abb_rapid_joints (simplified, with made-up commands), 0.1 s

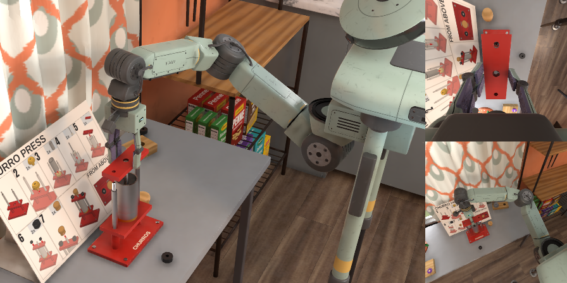R joints 9 117 -80 83 -64 102 -11, 648 319 261, 0 0 -100, -100 1 0, 48. Torso joints 573. Base. Camera -10 1414 1147, 31 -78 -55, -91 -41 7
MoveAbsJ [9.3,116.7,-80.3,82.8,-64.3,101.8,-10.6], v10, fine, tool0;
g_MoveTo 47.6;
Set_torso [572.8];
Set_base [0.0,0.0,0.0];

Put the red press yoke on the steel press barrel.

MoveAbsJ [9.5,116.3,-80.5,83.4,-64.5,101.3,-10.5], v30, fine, tool0;
g_MoveTo 36.0;
Set_base [-0.1,0.0,0.0];
